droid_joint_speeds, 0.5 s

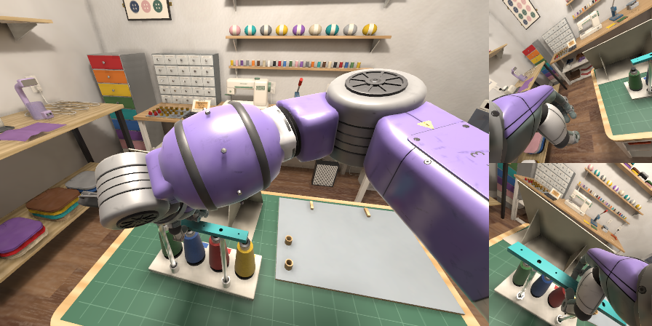R joints 127 8 -103 107 67 -97 125, 468 44 219, 1 1 -100, 90 -44 1, 9, tips 18 31 106, 18 64 107, 6 45 62, -10 43 56. L joints 124 101 -79 120 86 -73 20, 403 422 317, 0 0 -100, -100 0 0, 24, tips 15 -28 124, 24 -66 125, 6 -67 126, -10 -40 66. Torso joints 436. Base. Camera 172 -17 560, 83 -16 -54, -19 -98 0

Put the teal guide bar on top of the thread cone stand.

[-0.05, -0.01, -0.03, -0.01, -0.05, 0.02, 0.02, 1.00, 0.000, 0.000, 0.000, 0.000, 0.000, 0.000, 0.000, 0.000, 0.000, 0.000, 0.000, 0.000, 0.00, 0.00, 0.00, 0.00, 0.00, 0.00, 0.00, 0.75, 0.000, 0.000, 0.000, 0.000, 0.000, 0.000, 0.000, 0.000, 0.000, 0.000, 0.000, 0.000, 0.000, 0.000, 0.000, 0.000]
